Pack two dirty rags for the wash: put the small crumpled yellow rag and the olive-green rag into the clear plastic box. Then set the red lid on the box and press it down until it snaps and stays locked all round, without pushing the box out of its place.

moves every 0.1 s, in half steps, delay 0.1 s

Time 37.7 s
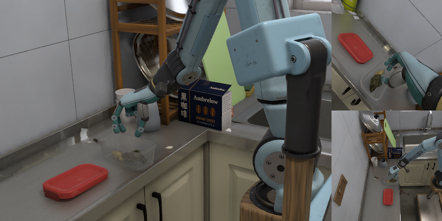C520 R473622540481598505405480525033t512526625i521580625m504568626r490543555l478542551e542505480

R422480422501522528500
R413492413503524520500
R408500410502522512500
R406502406501522504500
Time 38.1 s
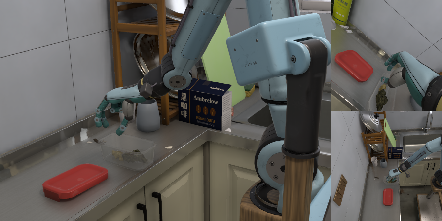C520 R463617531468594507412467534033t512526625i521580625m504568626r490543555l478542551e545504476

R409512412497522496500
R414530421494524487500
R431544438489524484500
R455548461489522484500
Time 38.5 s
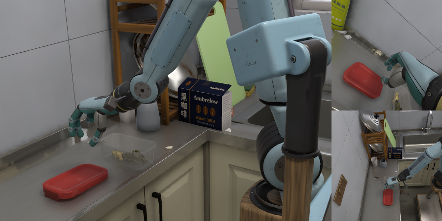C520 R446618516468594511417467546033t512526625i521580625m504568626r490543555l478542551e539505471

R477538482492516487500
R493522493
hold
hold
